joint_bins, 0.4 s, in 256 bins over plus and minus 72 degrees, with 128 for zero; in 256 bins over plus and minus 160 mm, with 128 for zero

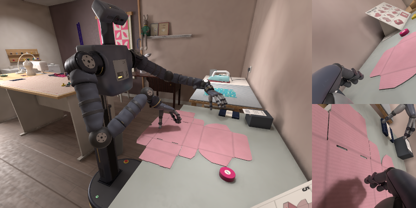R joints 23 19 -57 125 6 -86 6, 417 -5 901, 28 -21 -93, 62 78 1, 96, tips 15 -12 123, 21 106 124, 4 106 125, -13 107 122, -28 104 102. L joints 47 45 -46 60 125 -52 -78, 659 276 930, 28 -42 -86, -49 71 -50, 96, tips 15 12 123, 21 -106 124, 4 -106 125, -13 -107 122, -28 -104 102. Torso joints 742. Base. Camera 637 -700 1316, -37 85 -37, 92 39 -1

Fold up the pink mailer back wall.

129 118 117 122 117 130 126 255 128 128 128 128 128 128 128 128 128 128 128 128 128 128 128 129 126 129 124 129 126 125 255 128 128 128 128 128 128 128 128 128 128 128 128 128 128 128 128 128 128 128
